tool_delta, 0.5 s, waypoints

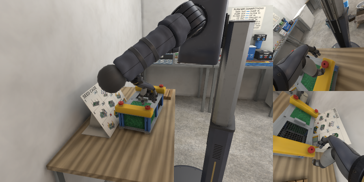R 2 435 1243, 0 100 1, -63 0 -78, 50, tips 15 15 124, 24 80 125, 6 80 125, -10 41 66, -21 39 60. L 54 437 853, 0 100 -1, -91 0 -41, 50, tips 15 -14 124, 24 -79 125, 6 -80 125, -10 -40 66, -22 -40 59. Base. Camera 647, -1 40 92, 100 3 0

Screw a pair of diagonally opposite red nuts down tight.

R515509496500500454500t500500500i500500500m500500500r500500500l501500500 L504508494500499454501t500500500i500500500m500500500r500500500l500500500 B500500500
